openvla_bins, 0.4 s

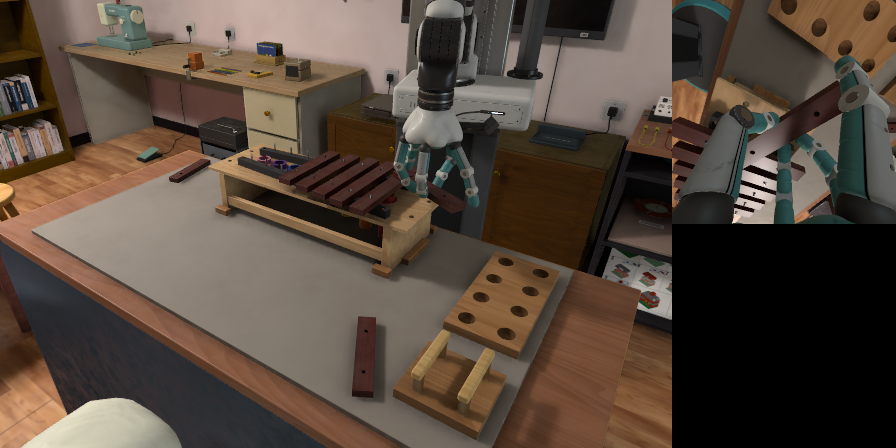R 169 -71 897, 0 87 49, -86 26 -45, 30, tips 0 -23 146, 89 -29 145, 13 19 146, -13 19 146, -92 -30 144. Base. Camera 571, 0 -87 -50

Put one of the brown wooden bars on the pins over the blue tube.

94 106 146 128 76 98 24 128 128 128 128 128 128 128 128 128 128 128 128 130 128 129 128 128 128
